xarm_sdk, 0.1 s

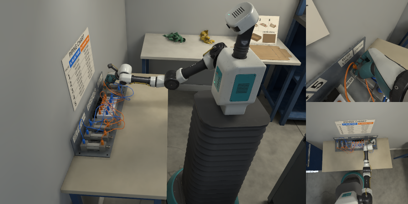R 705 -424 939, 58 22 -78, 28 -96 -6, 2, tips 14 35 125, 16 58 126, 7 45 62, -10 43 56, -22 42 51. Base. Camera 467 962 1864, -6 -79 -61, -100 6 2
arm.set_servo_cartesian([705.0, -423.8, 938.9, -175.8, -38.4, 13.8])
arm.set_gripper_position(18)
arm.move_thumb(14.1, 34.7, 124.6)
arm.move_index(15.8, 58.3, 125.5)
arm.move_middle(6.6, 45.1, 62.4)
arm.move_ring(-9.9, 43.1, 55.9)
arm.move_little(-21.7, 41.8, 50.6)
base.move(0.0, 0.0, 0.0)

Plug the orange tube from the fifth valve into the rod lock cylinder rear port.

arm.set_servo_cartesian([704.2, -423.4, 931.9, -175.7, -38.4, 13.7])
arm.set_gripper_position(0)
arm.move_thumb(16.1, 46.7, 120.6)
arm.move_index(17.8, 46.3, 121.5)
arm.move_middle(6.5, 44.8, 62.6)
arm.move_ring(-10.0, 43.3, 55.8)
arm.move_little(-21.3, 41.8, 50.5)
base.move(-0.1, -0.1, 0.0)
